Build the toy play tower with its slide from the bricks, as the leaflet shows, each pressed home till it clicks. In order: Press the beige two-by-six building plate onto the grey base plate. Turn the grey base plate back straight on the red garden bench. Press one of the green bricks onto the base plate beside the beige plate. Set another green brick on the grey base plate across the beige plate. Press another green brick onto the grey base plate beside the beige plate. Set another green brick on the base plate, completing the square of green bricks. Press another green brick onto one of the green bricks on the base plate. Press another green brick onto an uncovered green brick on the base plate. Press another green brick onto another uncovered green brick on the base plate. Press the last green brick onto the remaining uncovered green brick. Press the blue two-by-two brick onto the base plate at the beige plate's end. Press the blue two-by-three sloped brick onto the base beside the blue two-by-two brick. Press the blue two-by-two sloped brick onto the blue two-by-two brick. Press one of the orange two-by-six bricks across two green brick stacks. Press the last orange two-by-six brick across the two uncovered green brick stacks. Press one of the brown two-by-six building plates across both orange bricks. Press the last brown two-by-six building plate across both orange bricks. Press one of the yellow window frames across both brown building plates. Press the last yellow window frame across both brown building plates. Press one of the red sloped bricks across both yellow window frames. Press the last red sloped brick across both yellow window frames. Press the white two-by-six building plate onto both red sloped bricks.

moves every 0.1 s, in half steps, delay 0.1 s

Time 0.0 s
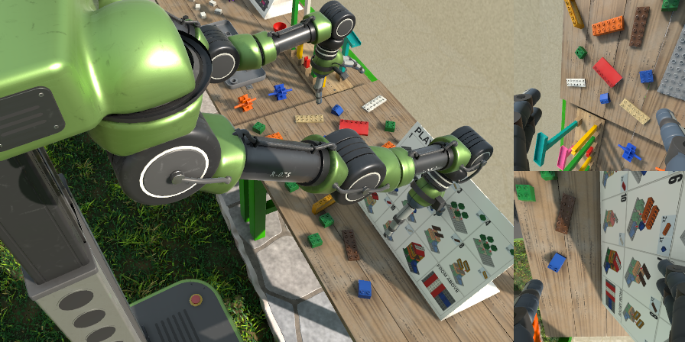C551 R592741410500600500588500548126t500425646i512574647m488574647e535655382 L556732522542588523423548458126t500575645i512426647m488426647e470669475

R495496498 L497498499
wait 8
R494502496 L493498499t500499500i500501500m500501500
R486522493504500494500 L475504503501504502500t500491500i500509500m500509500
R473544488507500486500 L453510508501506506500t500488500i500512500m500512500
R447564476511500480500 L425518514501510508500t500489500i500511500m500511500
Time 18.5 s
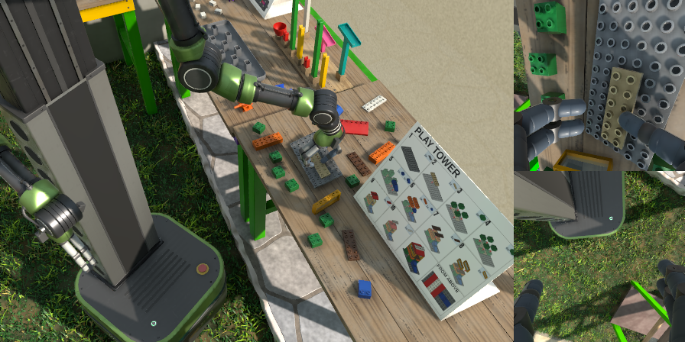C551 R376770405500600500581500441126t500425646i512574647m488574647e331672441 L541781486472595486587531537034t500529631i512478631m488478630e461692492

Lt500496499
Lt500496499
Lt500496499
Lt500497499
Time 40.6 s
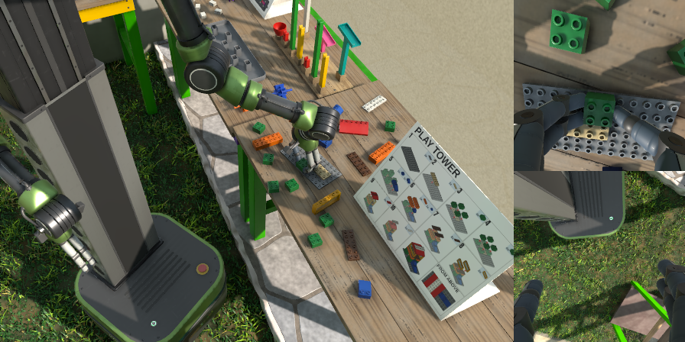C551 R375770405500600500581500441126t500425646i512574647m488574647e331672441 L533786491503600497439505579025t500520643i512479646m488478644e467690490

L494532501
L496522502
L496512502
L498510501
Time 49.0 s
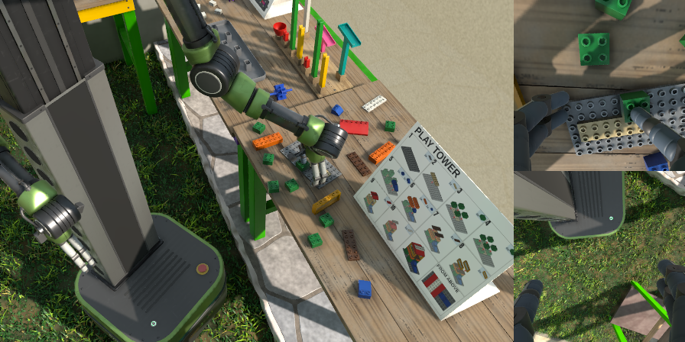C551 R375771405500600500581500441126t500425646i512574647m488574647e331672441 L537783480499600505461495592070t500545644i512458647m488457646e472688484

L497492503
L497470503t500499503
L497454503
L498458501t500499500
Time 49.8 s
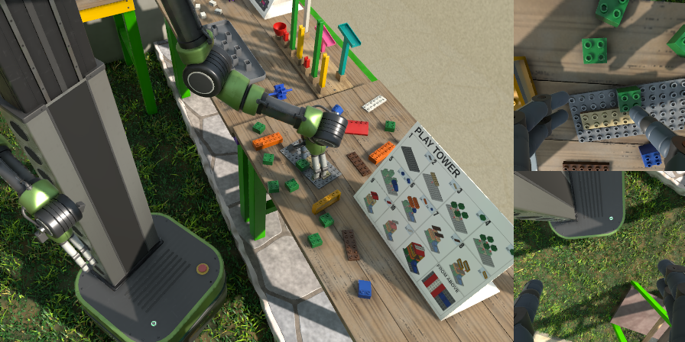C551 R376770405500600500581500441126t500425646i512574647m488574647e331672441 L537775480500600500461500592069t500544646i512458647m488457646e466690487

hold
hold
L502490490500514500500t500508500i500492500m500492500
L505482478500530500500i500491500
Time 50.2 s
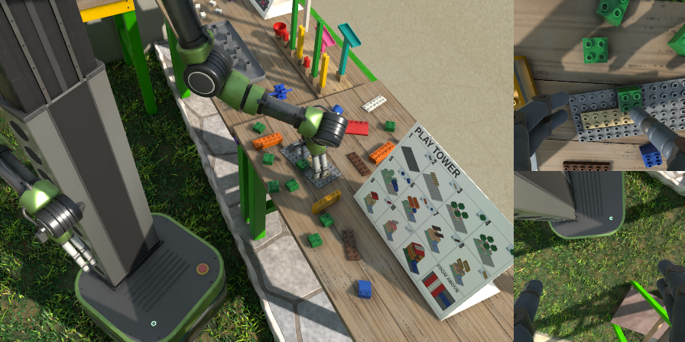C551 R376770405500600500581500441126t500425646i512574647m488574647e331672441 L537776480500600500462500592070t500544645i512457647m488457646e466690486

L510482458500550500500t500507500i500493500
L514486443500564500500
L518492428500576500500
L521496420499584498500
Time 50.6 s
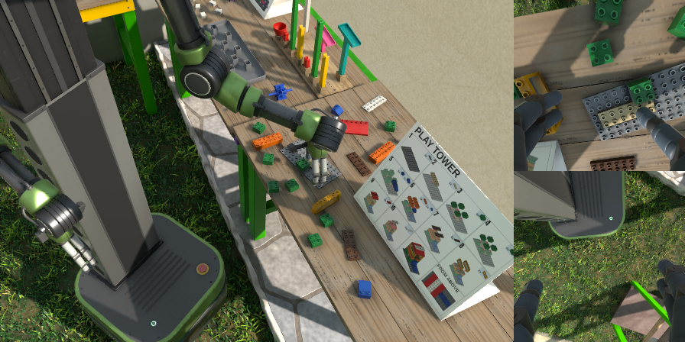C551 R376770405500600500581500441126t500425646i512574647m488574647e331672441 L539773472499600500493500600085t500552645i512450647m488449646e464691484

L521498416499588498500
L520498414499590498500
L520498414500590500500
L521498416500588500500
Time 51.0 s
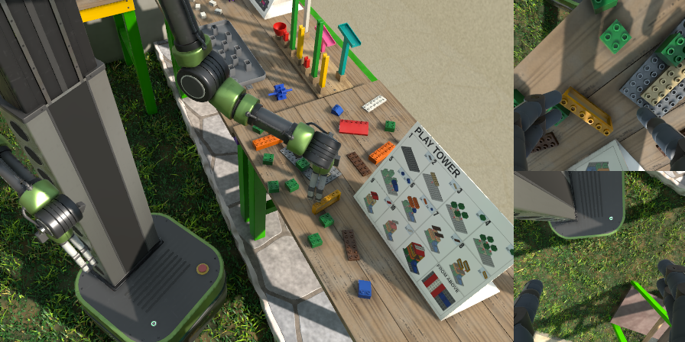C551 R376770405500600500581500441126t500425646i512574647m488574647e331672441 L543772457500600500547500588086t500552645i512449647m488449646e464690481

L519500426499578498500
L516500438499566498500
L512502453499550498500
L509502467497534499500
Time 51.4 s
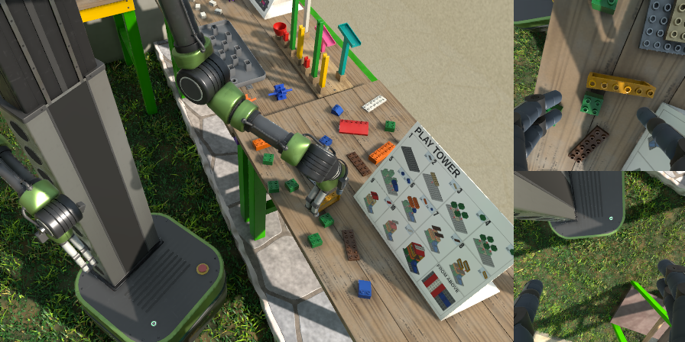C551 R376770405500600500581500441126t500425646i512574647m488574647e331672441 L546773444500600501582500557086t500552645i512449647m488449646e464690479

L503502481497520499500
hold
hold
hold
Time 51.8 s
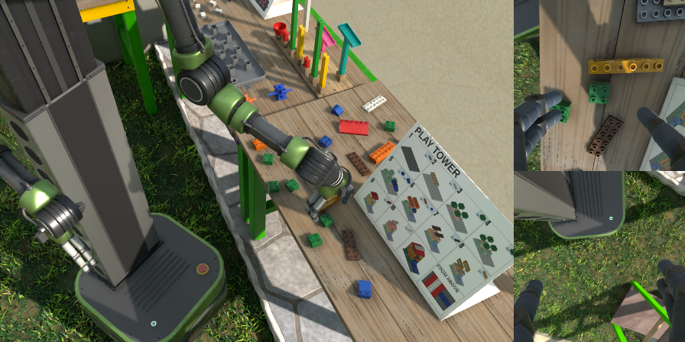C551 R376770405500600500581500441126t500425646i512574647m488574647e331672441 L547773440500600500588500547086t500552645i512449647m488449646e464690479

L500528500t500495500i500504500m500505500
L500556500t500488500i500512500m500513500
L500568500t500488500
L498560501t500488500i500512500m500512500
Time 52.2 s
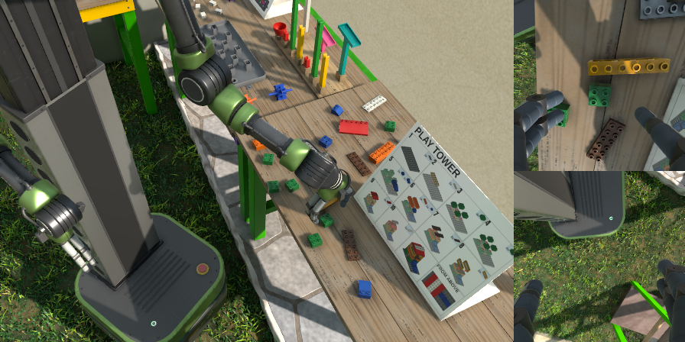C551 R376770405500600500581500441126t500425646i512574647m488574647e331672441 L547779440500600500588500547071t500545645i512456647m488457646e467689476

L498540501t500488500i500512500m500512500
L498522501t500488500i500512500m500512500
L498508501t500488500i500512500m500512500
Lt500488500i500513500m500512500
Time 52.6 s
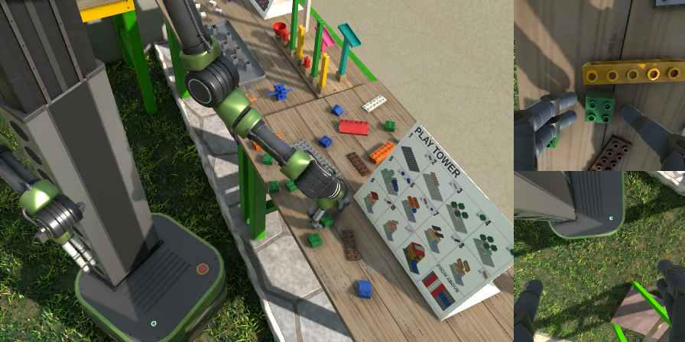C551 R376770405500600500581500441126t500425646i512574647m488574647e331672441 L547786440500600500588500547043t500530646i512470647m488471646e470687474

Lt500497499i500503499m500502500
Lt500487496i500511497m500510498
Lt500477490i500518493m500518494
Lt500470486i500524491m500524491
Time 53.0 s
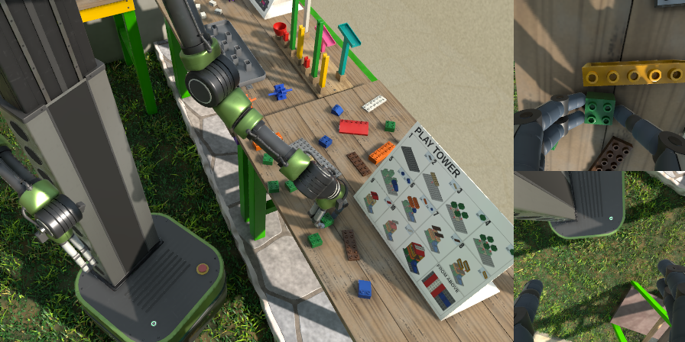C551 R376770405500600500581500441126t500425646i512574647m488574647e331672441 L547787440500600500588500547027t500522644i512478646m488478646e470687474

Lt500472487
Li500524491m500524491
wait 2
L500494500
L500488500
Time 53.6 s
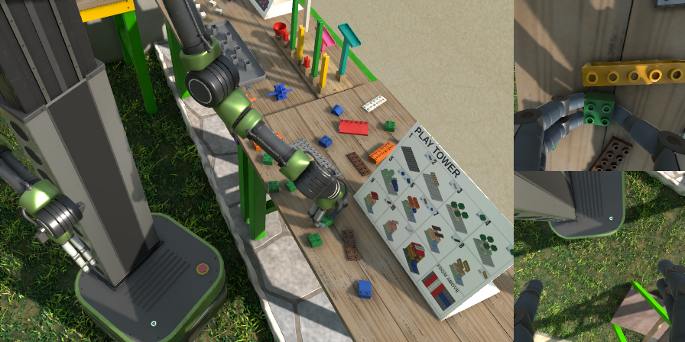C551 R376770405500600500581500441126t500425646i512574647m488574647e331672441 L547786440500600500588500547025t500520644i512478646m488478646e470687475

L498478501
L499468503
L498456501
L500444504500496500500
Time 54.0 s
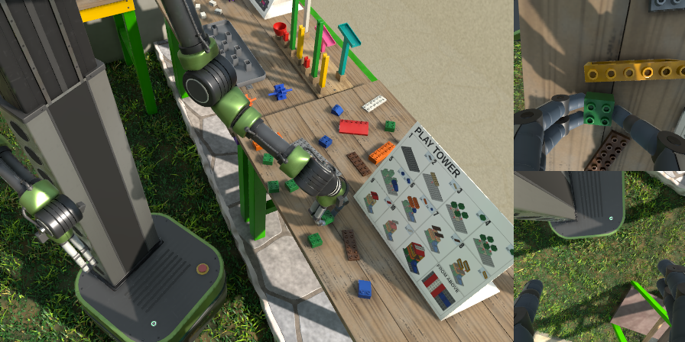C551 R376770405500600500581500441126t500425646i512574647m488574647e331672441 L547781440500600500588500547025t500520644i512478646m488478646e467689476

L498434521500480500500
L497430541500462500500
L495446571498440501500
L496466594498424501500
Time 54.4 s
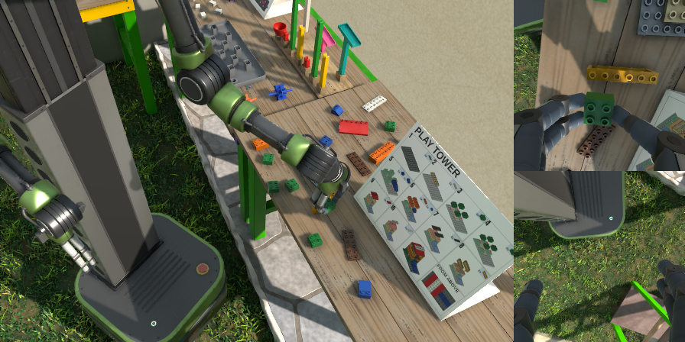C551 R376770405500600500581500441126t500425646i512574647m488574647e331672441 L547771445500600500580500560025t500520644i512478646m488478646e464690479

L496486607498414501500
L496494612500410500500
L496498612500410500500
L496500612498410501500
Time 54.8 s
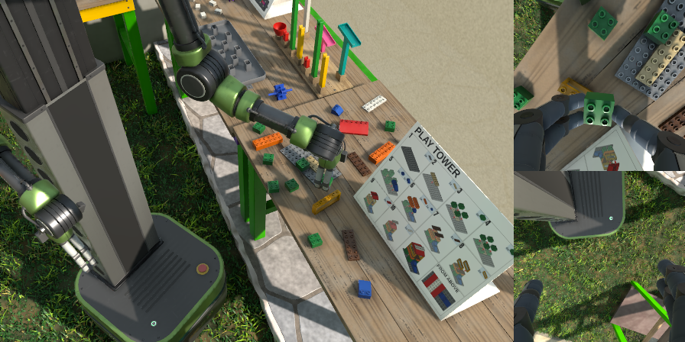C551 R376770405500600500581500441126t500425646i512574647m488574647e331672441 L547768466501600498532501595025t500520644i512478646m488478646e464691484

L496500612498412501500t500474488m500525490
L496500612498412501500
L496504612498412501500
L494510608498414501500
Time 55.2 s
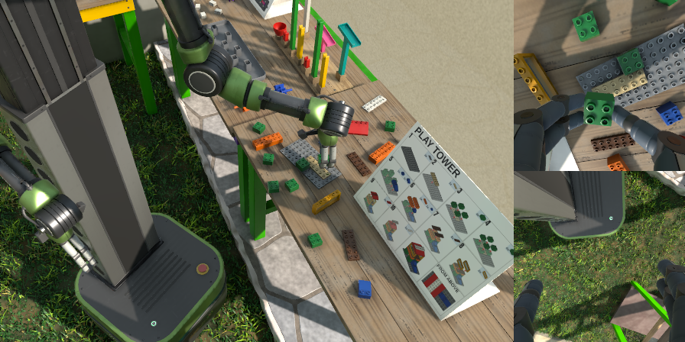C551 R376770405500600500581500441126t500425646i512574647m488574647e331672441 L546768487502600497476504597025t500520644i512478646m488478646e468690488

L496526592498426501500
L496540570499442503500
L497546541499466503500
L497540519
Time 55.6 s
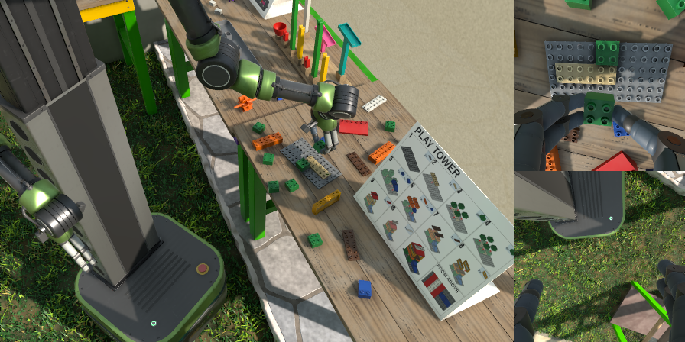C551 R376770405500600500581500441126t500425646i512574647m488574647e331672441 L546775501502600496441504581025t500520644i512478646m488478646e474688492

L498526505500496500500
hold
hold
hold
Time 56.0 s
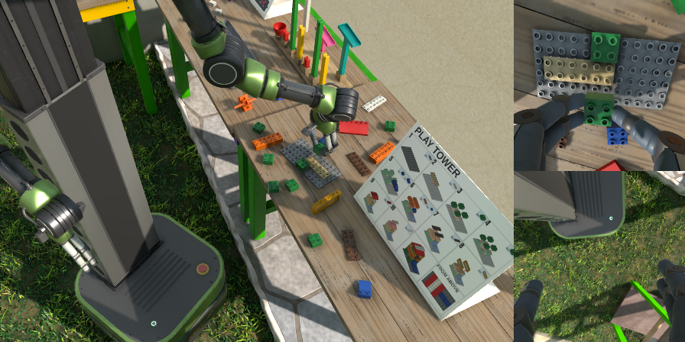C551 R376770405500600500581500441126t500425646i512574647m488574647e331672441 L546778501502600496440504580025t500520644i512478646m488478646e476687492

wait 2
L497518497504500498500
L494534496506498495500
L494534496
L496520500
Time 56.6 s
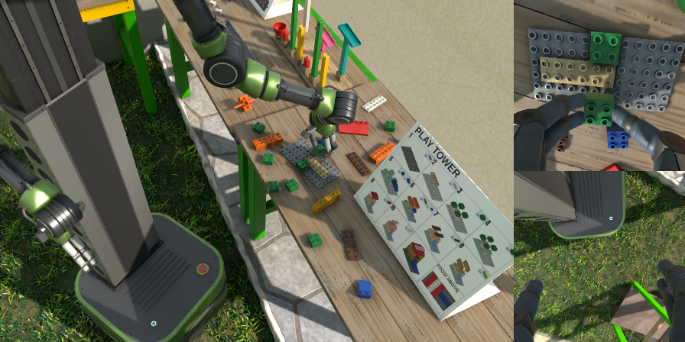C551 R376770405500600500581500441126t500425646i512574647m488574647e331672441 L546782501504600499439503579025t500520644i512478646m488478646e477687491

L497510499
L498506501
L500506500
L498506501
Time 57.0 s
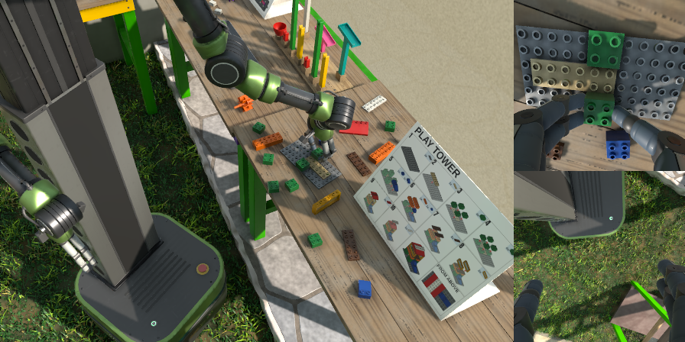C551 R376770405500600500581500441126t500425646i512574647m488574647e331672441 L545784501505600499439504579025t500520644i512478646m488478646e478687491

L497510499
L496516500
L493522499
L493524499
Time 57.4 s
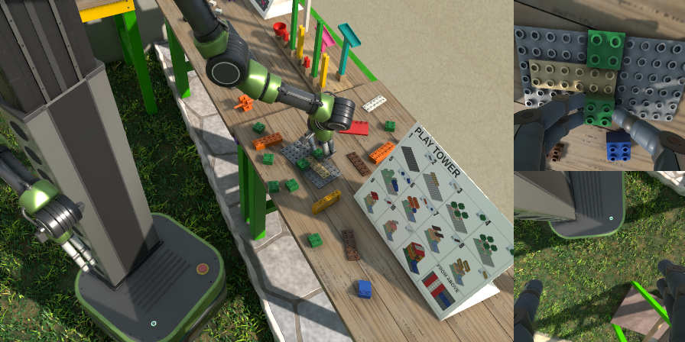C551 R376770405500600500581500441126t500425646i512574647m488574647e331672441 L545785501505600499439504579025t500520643i512478646m488478646e479686491

L493528499t500473487m500523491
L491534500
L491534500
L491532500
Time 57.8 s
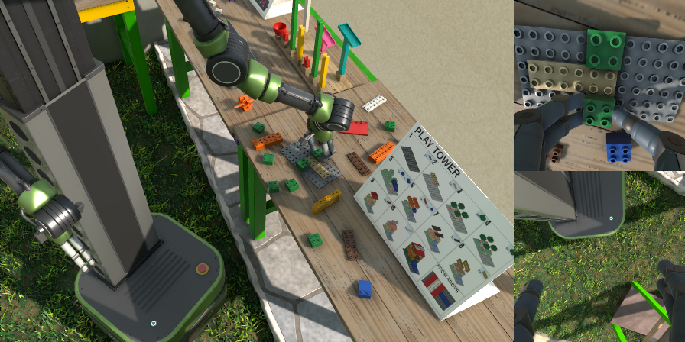C551 R375771405500600500581500441126t500425646i512574647m488574647e331672441 L545786501506600499439504579025t500520643i512478645m488478646e480686491

L493520499
L496510500
L496508500
hold
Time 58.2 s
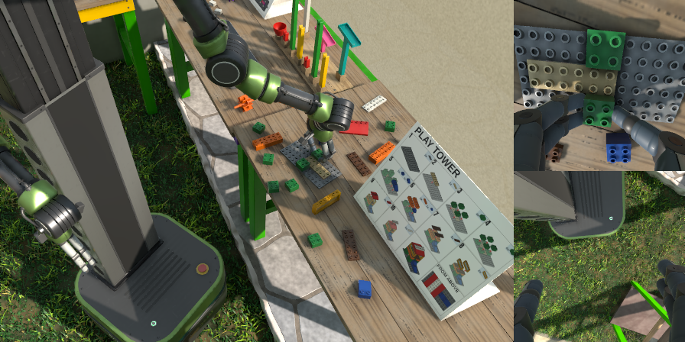C551 R376771405500600500581500441126t500425646i512574647m488574647e331673441 L545786501505600499439504579025t500520643i512478645m488478646e479686491

hold
hold
L497504499t500486495i500512496m500512496
L497502499t500501500i500501500m500501500
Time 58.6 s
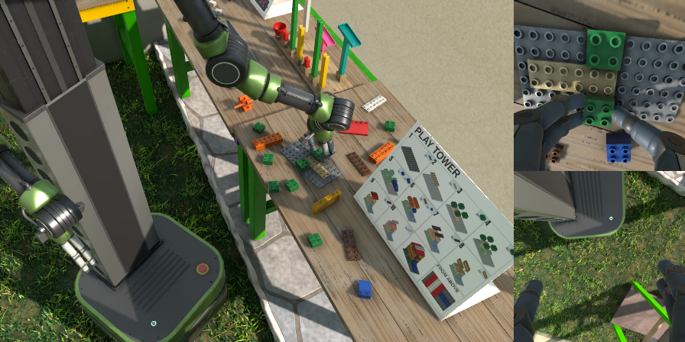C551 R376770405500600500581500441126t500425646i512574647m488574647e331672441 L545786501505600499439504579025t500520643i512478645m488478646e479686491

L497498499t500501500i500499500m500499500
L498490501500500500500t500502500i500498500m500498500
L498478501t500503500i500497500m500497500
L498464501t500502500
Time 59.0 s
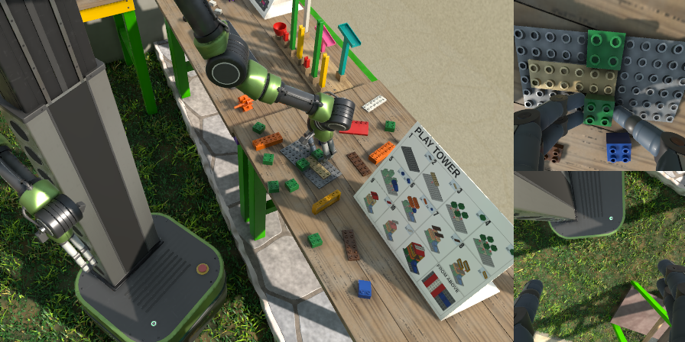C551 R376770405500600500581500441126t500425646i512574647m488574647e331672441 L545785501505600499439504579031t500523643i512475646m488476646e477687491

L498456501
L498456501t500503501i500498500m500497500
L498470501t500504502i500498501
Lt500504502i500498501
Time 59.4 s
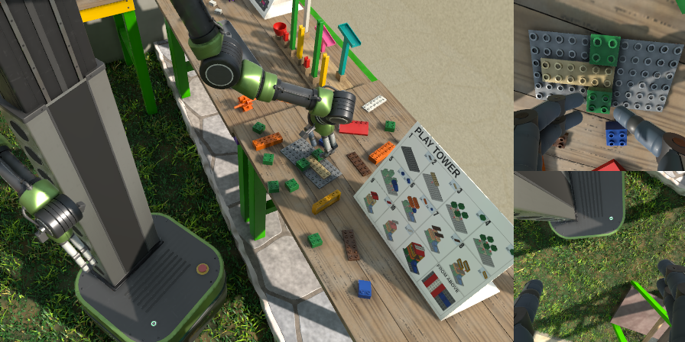C551 R376770405500600500581500441126t500425646i512574647m488574647e331672441 L545777501505600499439504579036t500526644i512473646m488473646e473688492

Lt500503501
Li500499500
hold
L497498497t500505500i500495500m500495500
L489486490500506500500t500513500i500487500m500487500
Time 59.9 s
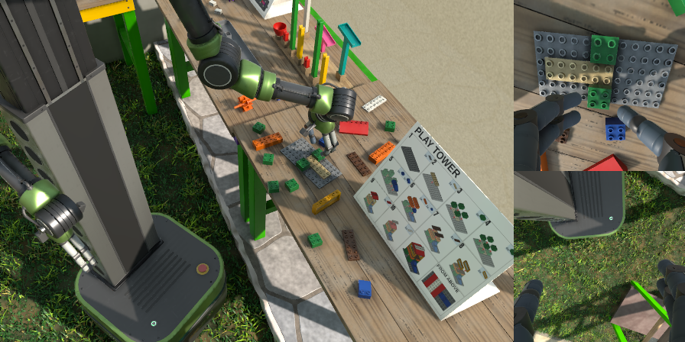C551 R376770405500600500581500441126t500425646i512574647m488574647e331672441 L545777501505600499439504579041t500530645i512471647m488471646e473688492

L475476478500514500500t500520500i500480500m500480500
L454476462501524502500t500518500i500482500m500482500
L435482444503530503500
L418490430503534503500t500505500
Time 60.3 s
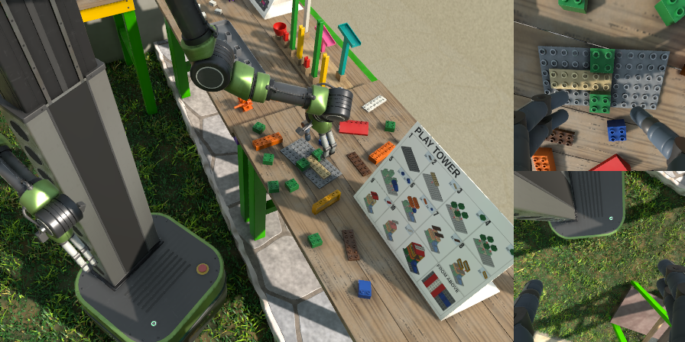C551 R376770405500600500581500441126t500425646i512574647m488574647e331672441 L540773496504600499447503585080t500549645i512452647m488452647e463691491

L407496421502538504500m500498500
L403498417500540504500
L406500418500542504500
L416500426500538504500
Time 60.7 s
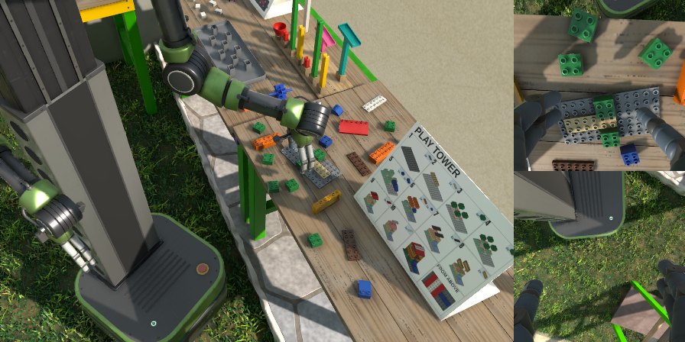C551 R376770405500600500581500441126t500425646i512574647m488574647e331672441 L524772482502600500469501595086t500552645i512449647m488449646e447693492

L428502438499532503500
L446502454499522503500
L461504467499516503500
L478504481
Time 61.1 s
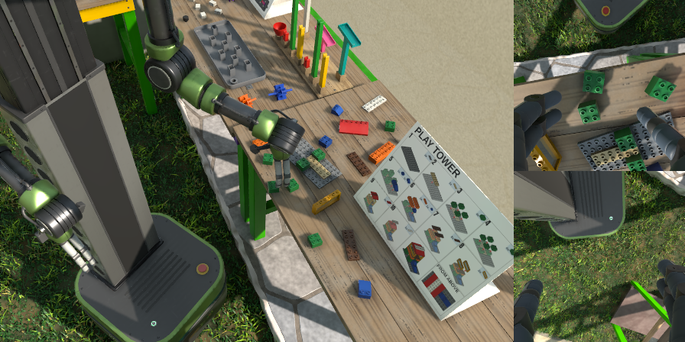C551 R376770405500600500581500441126t500425646i512574647m488574647e331672441 L511772472501600500487500599086t500552645i512449647m488449646e440693495

hold
L499500498
hold
hold
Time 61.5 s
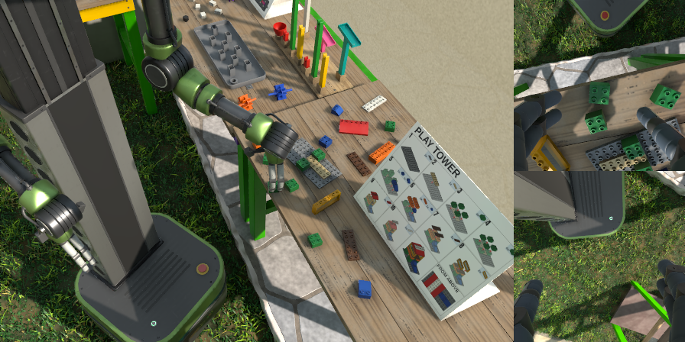C551 R376770405500600500581500441126t500425646i512574647m488574647e331672441 L509773470500600500490500599086t500552645i512449647m488449646e440693495

hold
L500530500t500495500i500504500m500505500
L502558499t500488500i500512500m500512500
L500570500t500488500m500512500
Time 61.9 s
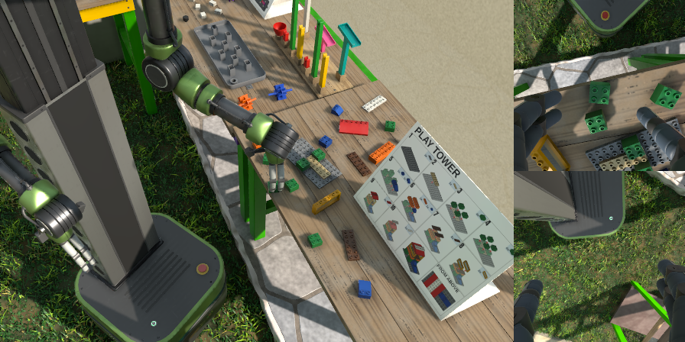C551 R376770405500600500581500441126t500425646i512574647m488574647e331672441 L509776470500600500490500599081t500550645i512451647m488452646e442693494

L500560500t500488500i500512500m500512500
L500540500t500488500i500512500m500512500
L500522500t500488500i500512500m500512500
L498510501t500488500i500512500m500512500
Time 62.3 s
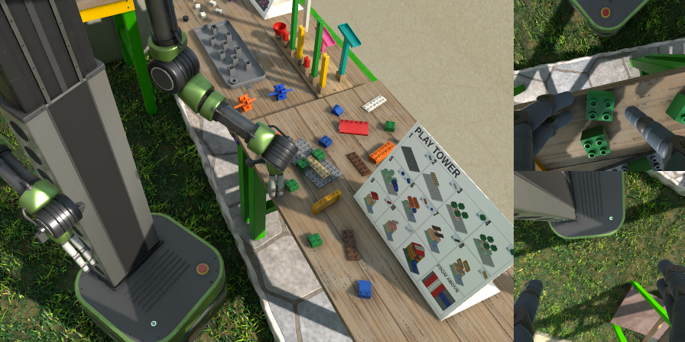C551 R376770405500600500581500441126t500425646i512574647m488574647e331672441 L510786470500600500490500599051t500534645i512466647m488467647e445693492

Lt500488500i500512500m500512500
Lt500497499i500503499m500502499
Lt500487496i500510497m500510497
Lt500493498i500505499m500505499
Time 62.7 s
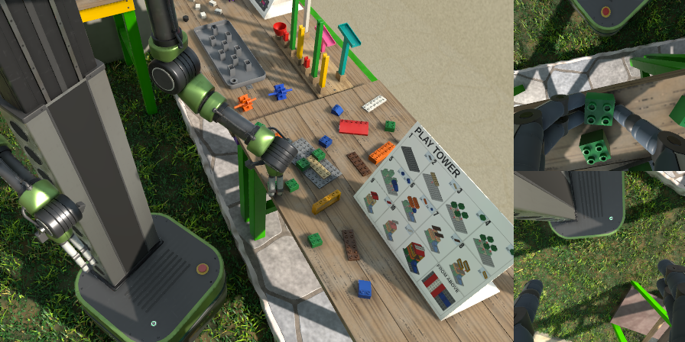C551 R376770405500600500581500441126t500425646i512574647m488574647e331672441 L509787470500600500490500599031t500524645i512476646m488476646e445693492

Lt500483494i500514496m500514496
Lt500474488i500523492m500522492
Lt500471486i500525490m500524491
Lm500524491
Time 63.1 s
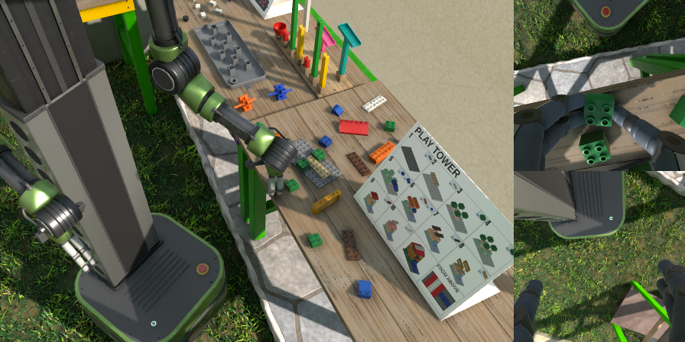C551 R376770405500600500581500441126t500425646i512574647m488574647e331672441 L510787470500600500490500599026t500520644i512478646m488478646e445693492

L500498500t500473487
L500494500
L500488500
L500478500
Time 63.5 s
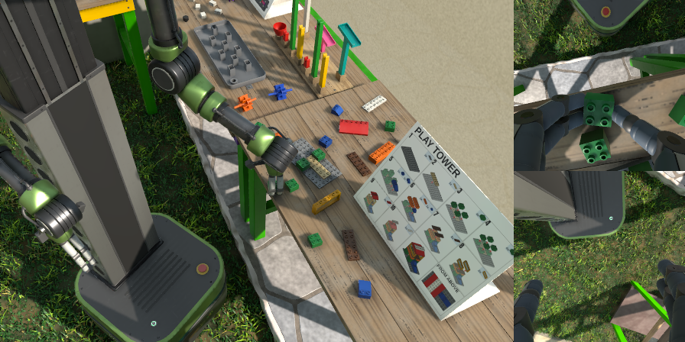C551 R376770405500600500581500441126t500425646i512574647m488574647e331672441 L510786470500600500490500599025t500520644i512478646m488478646e444693492

L501468502
L503456501500498500500
L511444504500494500500
L540440511499480498500
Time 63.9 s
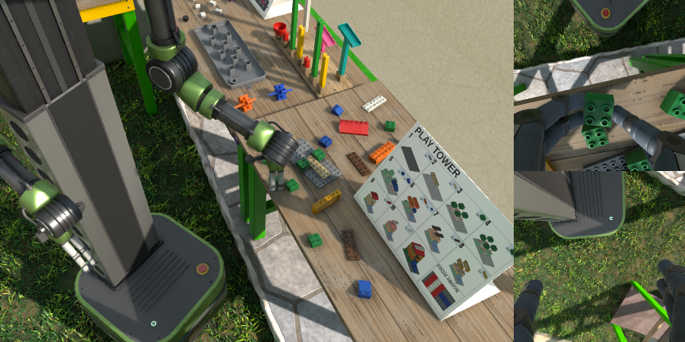C551 R376770405500600500581500441126t500425646i512574647m488574647e331672441 L510778470500600500489500599025t500520644i512478646m488478646e442693494

L573446520497462497500
L609466528497446497500
L628486535497440499500
L622508533497444499500
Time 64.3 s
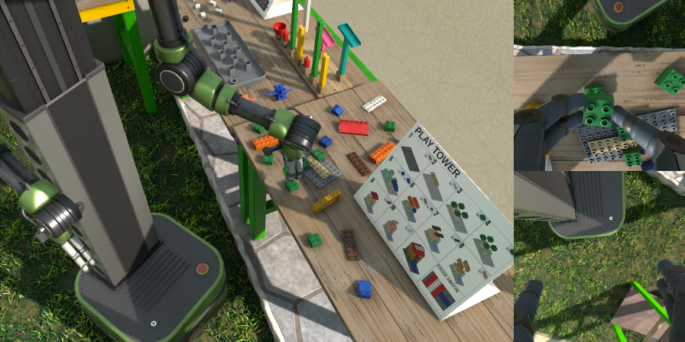C551 R376770405500600500581500441126t500425646i512574647m488574647e331672441 L527771474502600498461503592025t500520644i512478646m488478646e456692488

L600522527497452499500
L566532519497466499500
L535532510497480499500
L511524504
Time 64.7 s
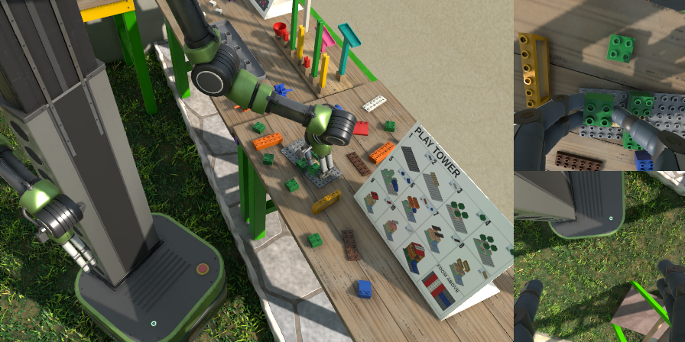C551 R376770405500600500581500441126t500425646i512574647m488574647e331672441 L541776478502600497441504581025t500520644i512478646m488478646e471689486

hold
hold
Lt500474488i500525490m500525490
hold
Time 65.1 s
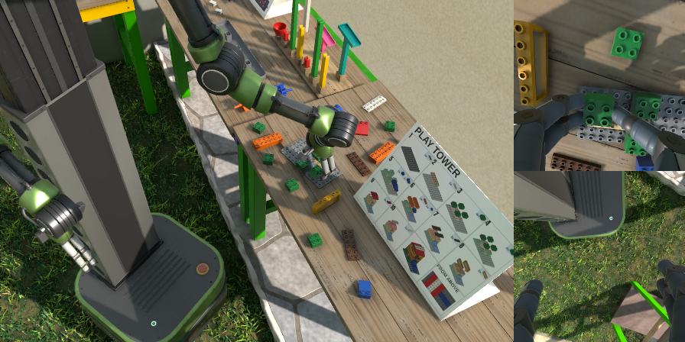C551 R376770405500600500581500441126t500425646i512574647m488574647e331672441 L542778478502600496439504579025t500520644i512478646m488478646e474688485

L500502500
L501518502
L502532504501500502500
L502532504
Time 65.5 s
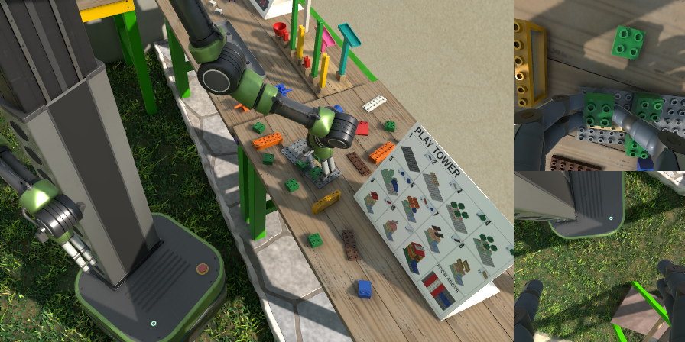C551 R376770405500600500581500441126t500425646i512574647m488574647e331672441 L542781478502600496439504579025t500520644i512478646m488478646e477687485

L503520501
L500512500
L500506500
L498506501
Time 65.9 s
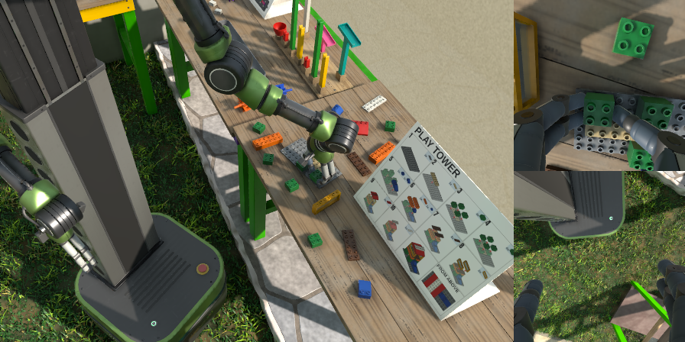C551 R376770405500600500581500441126t500425646i512574647m488574647e331672441 L543785479501600497439504579025t500520644i512478646m488478646e480686484

L498504501
L496510502
L496516502
L494522501
